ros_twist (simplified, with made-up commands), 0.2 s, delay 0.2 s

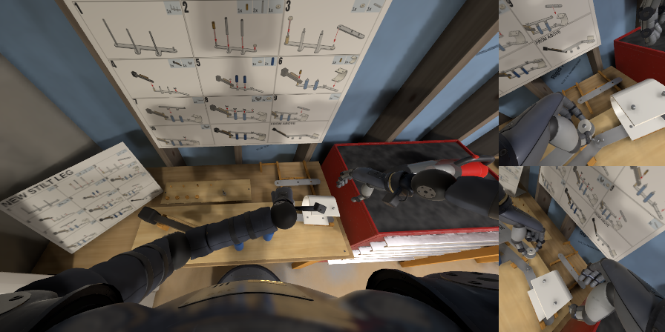R 385 -362 251, -1 9 -100, 90 43 3, 48, tips 15 15 124, 21 78 126, 4 78 125, -12 79 122, -28 81 110. L 386 -172 153, 1 -26 -97, -100 4 -2, 12, tips 15 -28 124, 15 -64 125, 7 -45 62, -10 -43 56, -22 -42 51. Base. Camera 124 -4 777, 59 -3 -80, -4 -100 0

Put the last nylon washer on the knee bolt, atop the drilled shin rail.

right_twist: {linear: {x: 0.000, y: 0.000, z: 0.000}, angular: {x: 0.00, y: 0.00, z: 0.00}}
right_gripper: {position: 0.047}
right_thumb: {thumb_x: 0.000, thumb_y: 0.000, thumb_z: 0.000}
right_index: {index_x: 0.000, index_y: 0.000, index_z: 0.000}
right_middle: {middle_x: 0.000, middle_y: 0.000, middle_z: 0.000}
right_ring: {ring_x: 0.000, ring_y: 0.000, ring_z: 0.000}
right_little: {little_x: 0.000, little_y: 0.000, little_z: 0.000}
left_twist: {linear: {x: 0.000, y: -0.003, z: -0.023}, angular: {x: 0.00, y: 0.00, z: 0.00}}
left_gripper: {position: 0.000}
left_thumb: {thumb_x: 0.000, thumb_y: 0.000, thumb_z: 0.000}
left_index: {index_x: 0.000, index_y: 0.000, index_z: 0.000}
left_middle: {middle_x: 0.000, middle_y: 0.000, middle_z: 0.000}
left_ring: {ring_x: 0.000, ring_y: 0.000, ring_z: 0.000}
left_little: {little_x: 0.000, little_y: 0.000, little_z: 0.000}
cmd_vel: {linear: {x: 0.000, y: 0.000}, angular: {z: 0.00}}
